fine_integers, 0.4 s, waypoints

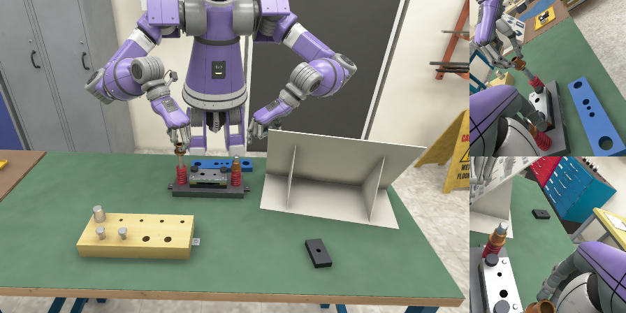R 429 -159 161, -1 0 -100, 82 58 -1, 17, tips 15 31 124, 23 63 126, 6 63 125, -10 44 55. L 400 99 143, 0 0 -100, -9 100 0, 52, tips 15 -1 125, 15 -92 126, 7 -44 75, -10 -41 66. Base. Camera 1221 -140 632, -82 15 -55, 16 99 3
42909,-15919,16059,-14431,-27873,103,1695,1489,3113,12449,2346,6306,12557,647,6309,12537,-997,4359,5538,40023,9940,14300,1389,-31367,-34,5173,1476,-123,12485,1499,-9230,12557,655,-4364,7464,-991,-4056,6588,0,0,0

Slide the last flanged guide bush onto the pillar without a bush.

42909,-15963,15833,-14458,-27939,-227,243,1590,4293,12137,2249,5713,12397,628,5710,12323,-996,4367,5540,40012,9949,14299,1421,-31372,-40,5188,1477,-108,12483,1477,-9228,12568,656,-4365,7475,-990,-4058,6558,2,3,0
